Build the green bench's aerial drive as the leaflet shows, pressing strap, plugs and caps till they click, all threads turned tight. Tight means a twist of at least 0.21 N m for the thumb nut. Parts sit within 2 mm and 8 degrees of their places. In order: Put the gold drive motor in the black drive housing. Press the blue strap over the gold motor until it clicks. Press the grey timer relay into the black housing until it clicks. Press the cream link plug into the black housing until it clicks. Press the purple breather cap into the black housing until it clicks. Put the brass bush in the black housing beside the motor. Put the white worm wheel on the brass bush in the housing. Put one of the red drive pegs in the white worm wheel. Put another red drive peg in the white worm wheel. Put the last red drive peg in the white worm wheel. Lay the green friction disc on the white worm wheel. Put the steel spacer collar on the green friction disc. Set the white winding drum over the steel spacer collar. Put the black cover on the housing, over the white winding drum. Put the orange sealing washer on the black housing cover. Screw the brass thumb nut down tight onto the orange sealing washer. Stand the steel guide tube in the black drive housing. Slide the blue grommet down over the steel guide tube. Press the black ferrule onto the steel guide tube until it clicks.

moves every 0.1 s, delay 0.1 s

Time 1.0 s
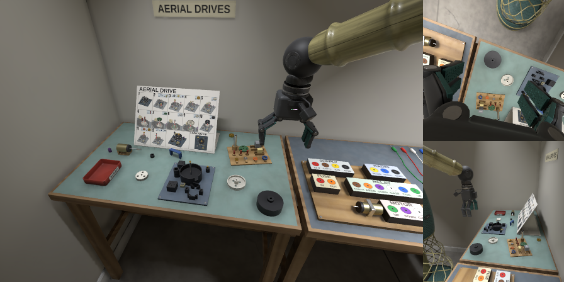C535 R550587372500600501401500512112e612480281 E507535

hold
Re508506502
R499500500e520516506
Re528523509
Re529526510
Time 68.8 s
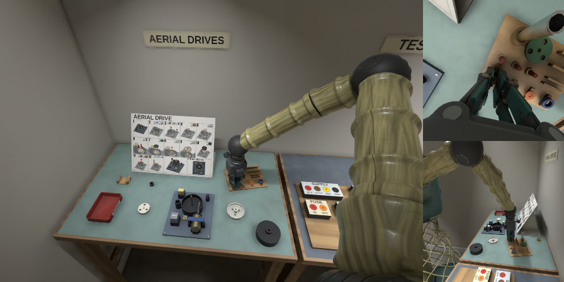C540 R525696409500600500596500527011e601553371 E472539

R488478492500503499500e501490497
R477474486500505499500
R465475478500507500500
R456476473500509500500e474482507
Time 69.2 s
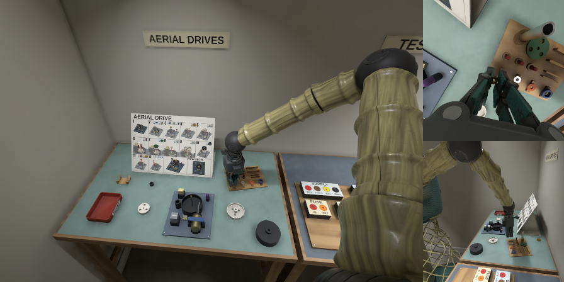C540 R520688406500600501597500523011e601549370 E472539

R453479470499510500500e468484509
R452479469499510500500e466483508
R453479470500510500500e465484507
R455480471500510500500e465484506
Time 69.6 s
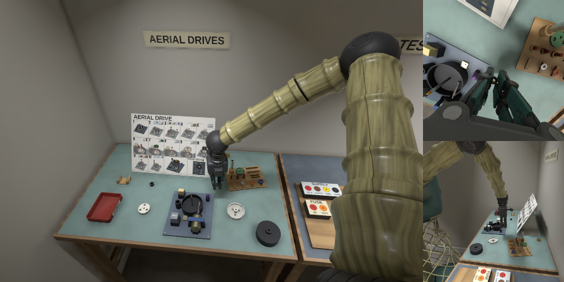C540 R501679394500600500600500509011e588541373 E473539

R459482474500509500500e467485505
R464485477499508500500e470488504
R471490482499507501500e476492503
R479496486500505501500e480495502
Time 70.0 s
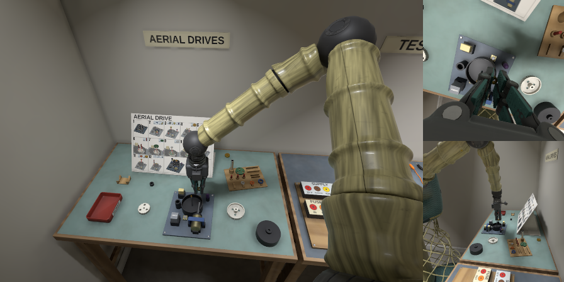C540 R483671383501600501600499495011e573535375 E473539

R488503492e487502503
R495506496500501500500
R499505499
hold
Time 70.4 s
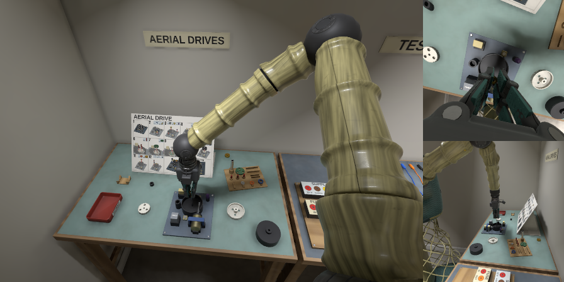C540 R477671379500600500600500490011e567534377 E473539

hold
hold
R500503499
R500507499
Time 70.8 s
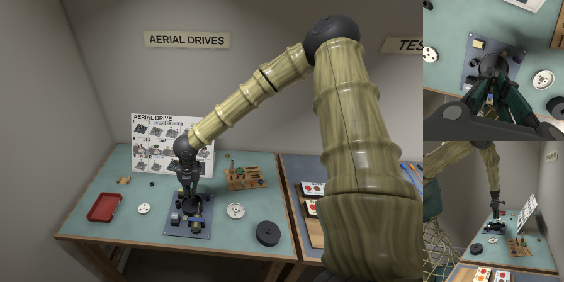C540 R477672379500600500600500490011e567534377 E472539

R499509500
R499508500
R500506500
R500504500
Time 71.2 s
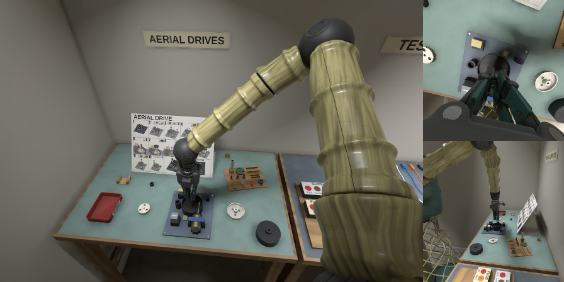C540 R477676378500600500600500490011e565536378 E472539

R500502500
hold
hold
R500506499
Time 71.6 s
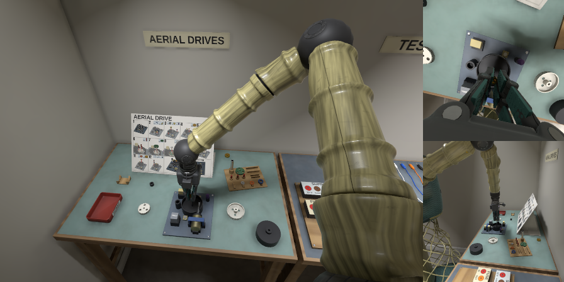C540 R477677378500600500600500490011e564537378 E472539

R500513499
R499523500e493515506
R499529500e490521508
R500528500
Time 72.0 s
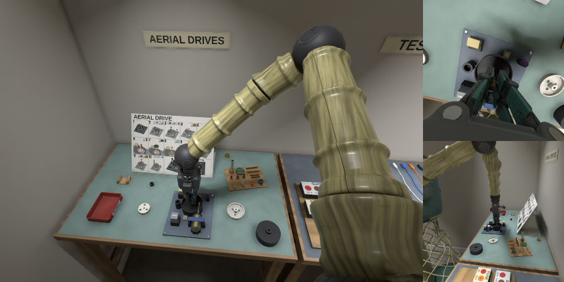C540 R477684379500600500600500490011e562540379 E473539

R500522499
R500515499
R500509499500500500511
R500504500
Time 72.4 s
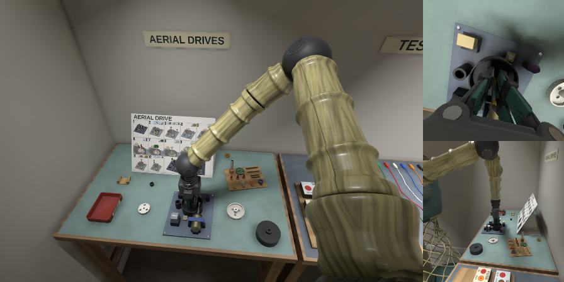C540 R477693378500600500600500490011e558546382 E473539

R500501500
hold
hold
hold
R500493500
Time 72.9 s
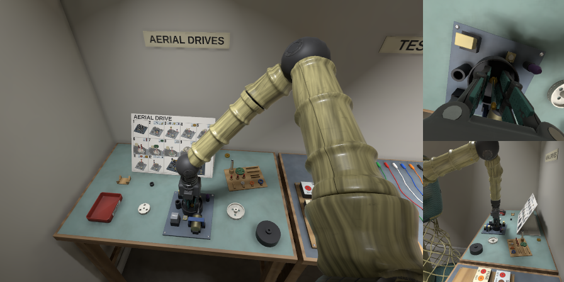C540 R477693378500600500600500490022e558547382 E472539

R500484500e507490496
R500469499e514483493
R498458499e518477491
R492455500e512474490
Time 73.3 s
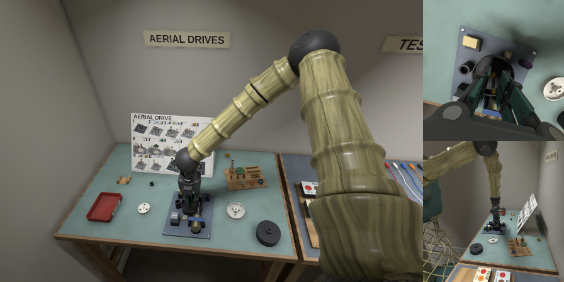C540 R477684378500600500600500490022e561542380 E473539

R484462499500500500540e500480493
R469480499500500500540
R455499500500500500540
R447515499e446514508
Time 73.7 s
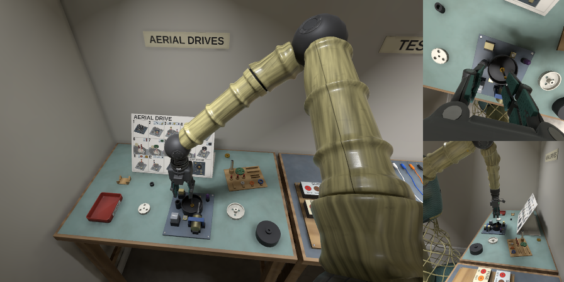C540 R467671378499600501600501490060e560534378 E472539

R443521499e444521508
R444524498e443523506
R445523499e445523503
R449522499e451524501
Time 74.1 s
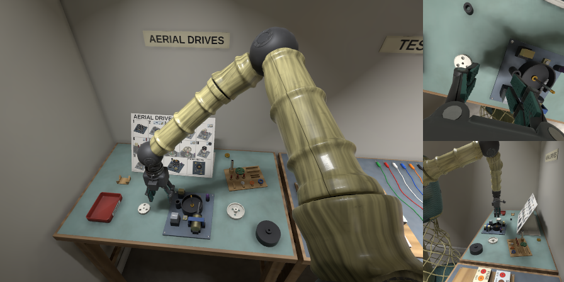C540 R444680378500600500600500490066e536541381 E472539

R455520499e457523499
R465518499e469520499
R476516500e477517499
R487513500
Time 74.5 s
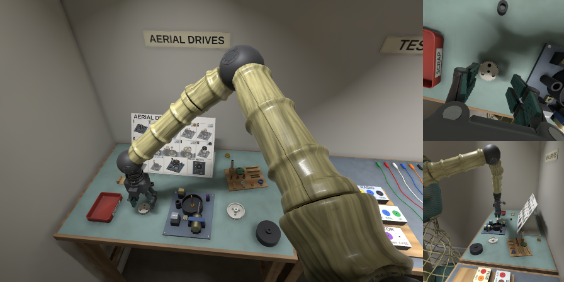C540 R426688377500600500600500490066e518551381 E473539

R495510500
hold
hold
R500500500500500500500
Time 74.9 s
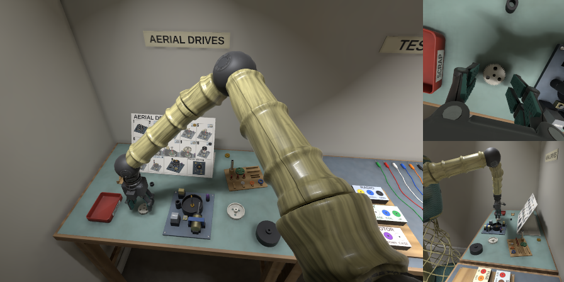C540 R424692377500600500600500490066e514555381 E473539

R500500500
R500501500
R500503500
R501507500
R501511501
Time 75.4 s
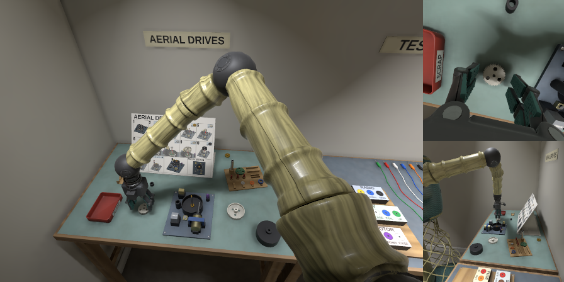C540 R424693378500600500600500490066e513555381 E473539

R500513502
R500511501
R500507500
hold
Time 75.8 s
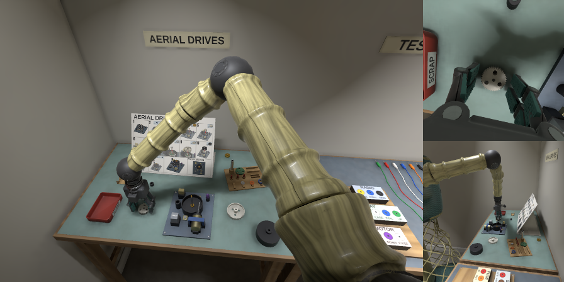C540 R424698378500600500600500490066e512558381 E472539

hold
R500500499500500500472
hold
R500500500
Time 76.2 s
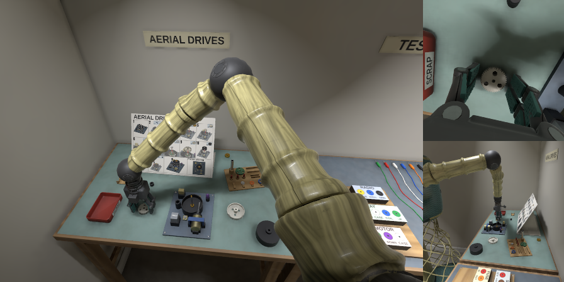C540 R424698378500600500600500490066e512559381 E472539

hold
hold
hold
R500493500
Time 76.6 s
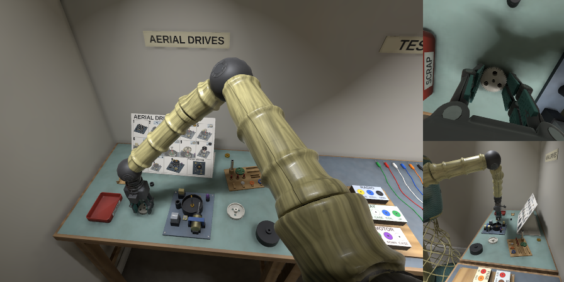C540 R424698378500600500600500490049e512559381 E472539

R503485500e509493501
R513476500
R527471500500502500500
R540469500500503500500
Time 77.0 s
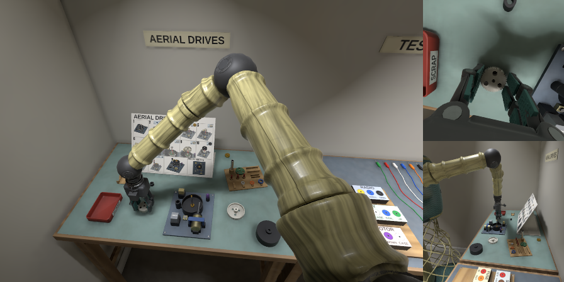C540 R426693378500600500600500490049e516555381 E473539

R549472500499503500500e549474501
R553472501499504499500e553474499
R553473501499504499500e552475496
R552473500500504499500e554477494
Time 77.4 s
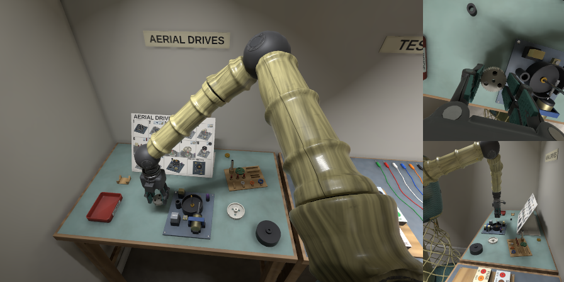C540 R446680378499600500599501485049e535542381 E473539

R551474499500503499500e554480492
R545477500500503499500e549484491
R538482501499503499500e541488491
R529493501e529494493
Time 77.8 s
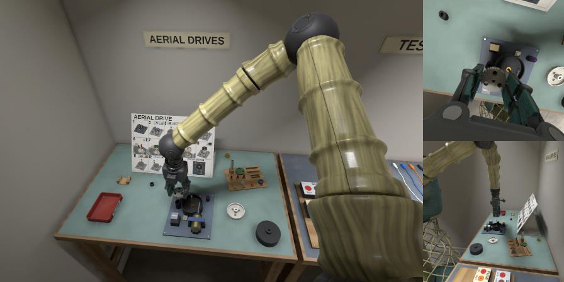C540 R467669378499600501598501480049e558533378 E473539

R521503500500501499500e517500497
R511508500500501499500
R504508500
R501506500
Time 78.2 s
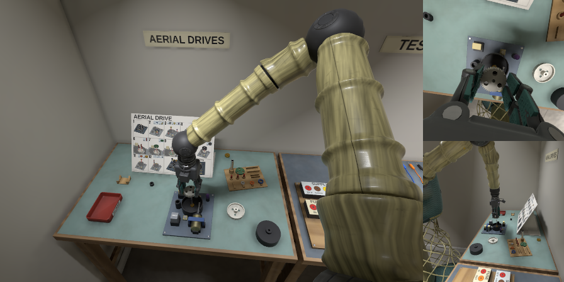C540 R477669378500600500598500478049e567532376 E473539

hold
hold
hold
R499503500
R499507500
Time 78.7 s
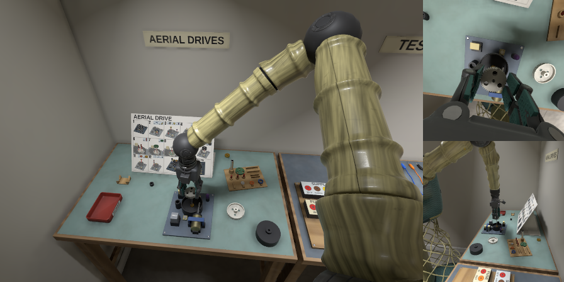C540 R477670379500600500598500478049e566533376 E472539

R500509499
R500508499
R500507500
R500505500
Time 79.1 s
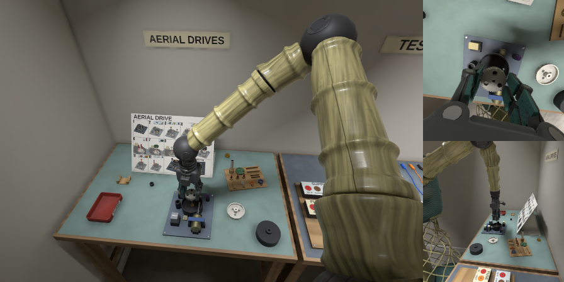C540 R477674378500600500598500478049e565534377 E473539

R500503500500501500500
hold
hold
hold
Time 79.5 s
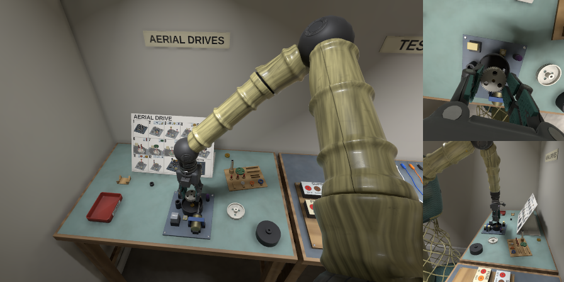C540 R477675378500600500597500477049e564535377 E472539

R499504500
R499509500
R500517500e495512505
R500522500e493515506
R500522500e491513505
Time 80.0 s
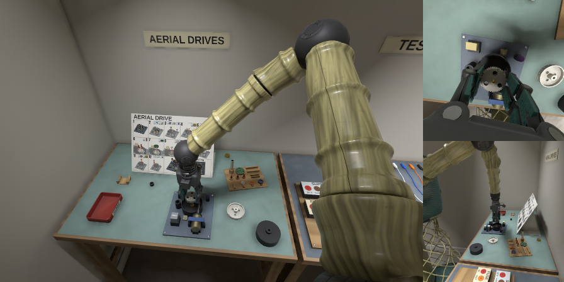C540 R477679379500600500597500477049e563538379 E472539

R500517500e493510504
R500512500e496508503
R500507500501500500510e498505502
R500503500500500500508e499502501
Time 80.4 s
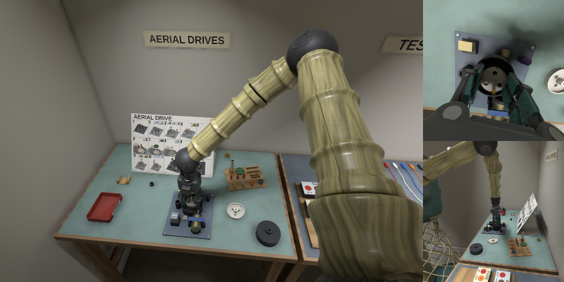C540 R477687379500600500597500477049e560542381 E473539

R500501500
hold
hold
hold
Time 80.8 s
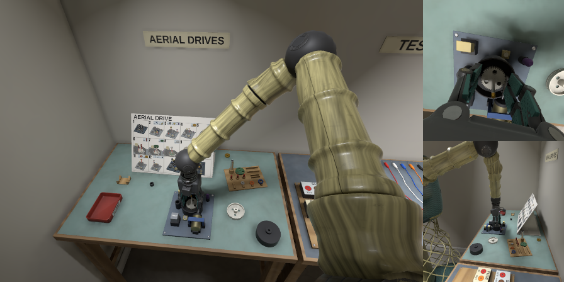C540 R477688379500600500597500477057e559543381 E472539

R500493499
R500485499
R501473501e514484493
R505464503500499500472e522480490
